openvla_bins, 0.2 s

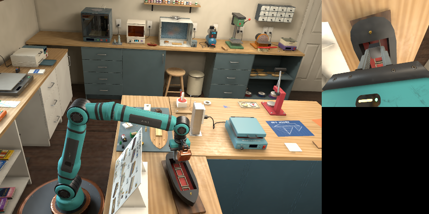R 98 292 1525, -6 86 51, 97 -6 23, 30. Base. Camera 1127, 6 -86 -51

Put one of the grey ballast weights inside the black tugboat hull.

128 131 130 128 129 129 50 128 128 128
